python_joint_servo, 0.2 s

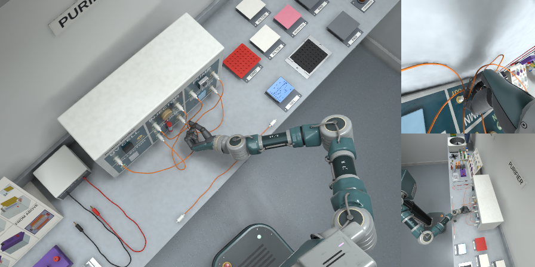R joints 52 45 -86 96 -4 -27 -49, 638 -99 71, 99 -4 -10, -4 73 -68, 0, tips 10 31 124, 21 42 113, 6 42 96, -10 40 66, -21 39 59. Torso joints 795. Base. Camera 292 161 1483, 20 -19 -96, -66 -76 1
arm.servo_j([0.909, 0.781, -1.502, 1.668, -0.062, -0.464, -0.854])
arm.gripper.move(0.000)
arm.move_thumb(0.010, 0.031, 0.124)
arm.move_index(0.021, 0.042, 0.113)
arm.move_middle(0.006, 0.042, 0.096)
arm.move_ring(-0.010, 0.040, 0.066)
arm.move_little(-0.021, 0.039, 0.059)
torso.move(0.795)
base.move(0.000, 0.000, 0.000)

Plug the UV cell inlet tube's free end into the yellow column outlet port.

arm.servo_j([0.911, 0.778, -1.502, 1.660, -0.060, -0.459, -0.855])
arm.move_thumb(0.010, 0.032, 0.124)
arm.move_index(0.021, 0.042, 0.114)
arm.move_middle(0.006, 0.042, 0.098)
arm.move_little(-0.021, 0.040, 0.059)
